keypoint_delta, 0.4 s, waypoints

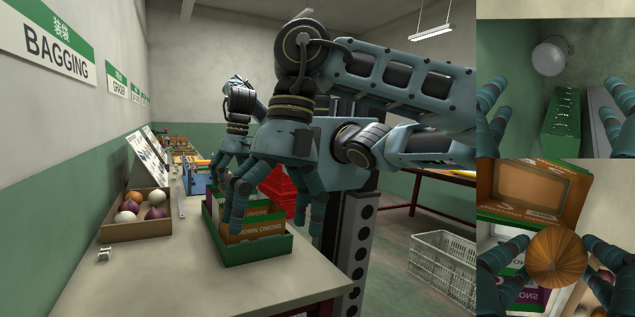R -17 179 568, -11 99 -5, -80 -12 -59, 50, tips 19 -33 131, 19 34 131, -19 33 131, -19 -32 131. L 49 137 268, -13 98 -15, 94 17 28, 98, tips 19 57 131, 19 -57 131, -19 -57 131, -19 57 131. Base. Camera 1158, 1 19 98, 100 -3 0

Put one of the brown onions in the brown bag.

R566503467491499477500500522t500511498i500483496m500483496r500517496 L500500499496499501504501503t500500500i500500500m500500500r500501500 B500500500
